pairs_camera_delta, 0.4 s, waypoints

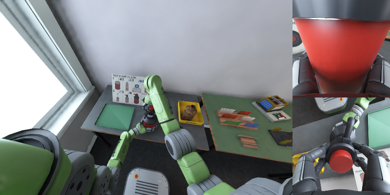R 38 88 707, 1 66 76, -92 -28 26, 51, tips 20 -33 146, 18 34 146, -18 35 146, -18 -35 146. L 48 214 871, 80 -38 46, 60 60 -53, 97, tips 19 59 147, 18 -55 147, -18 -56 147, -18 56 147. Base. Camera 855, 0 -66 -75

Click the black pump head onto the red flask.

R: position x=-6 y=+1 z=+4 rotation rx=+0.3 ry=-0.3 rz=+0.2 grip=-15 thumb thumb_x=-1 thumb_y=+34 thumb_z=-13 index index_x=+0 index_y=-49 index_z=-23 middle middle_x=+0 middle_y=-52 middle_z=-24 ring ring_x=+0 ring_y=+51 ring_z=-24 | L: position x=+0 y=+0 z=+1 rotation rx=-0.5 ry=+0.1 rz=+0.1 grip=-15 thumb thumb_x=+0 thumb_y=-30 thumb_z=+1 index index_x=-1 index_y=+47 index_z=-6 middle middle_x=+0 middle_y=+47 middle_z=-5 ring ring_x=+0 ring_y=-46 ring_z=-5 | base forward=+0 left=+0 turn_left=+0.0
